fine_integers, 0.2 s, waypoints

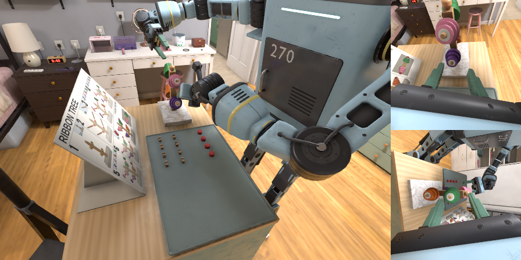R 325 -510 265, -17 87 -46, -12 45 89, 54. L 351 -219 173, -5 -83 -56, -93 25 -28, 51. Base. Camera 637 368 530, -39 -68 -62, -88 47 4
32497,-50968,26509,2879,-26029,-15829,5428,35068,-21867,17338,13040,-19756,10037,5147,0,0,0

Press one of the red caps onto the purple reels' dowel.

32513,-50978,26504,2882,-26036,-15826,5428,34222,-20822,15089,14161,-20870,8790,3689,8,0,0
